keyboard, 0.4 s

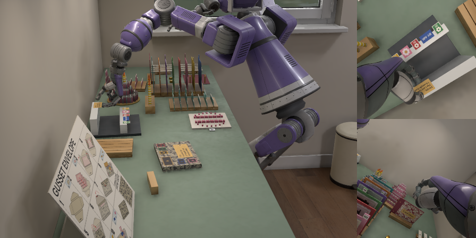R 4 459 2324, -35 94 -2, -94 -35 -7, 0, tips 33 78 94, 28 110 121, 5 40 64, -10 38 59. L -328 635 1781, -79 61 -10, -60 -79 -8, 21, tips 15 -28 124, 24 -64 125, 6 -64 125, -10 -41 66. Base. Camera 730, 0 37 93, 100 1 0

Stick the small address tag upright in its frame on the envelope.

L> a5 f6 w5 k1 j6 z2 index 0 -2 0 middle 0 -2 0
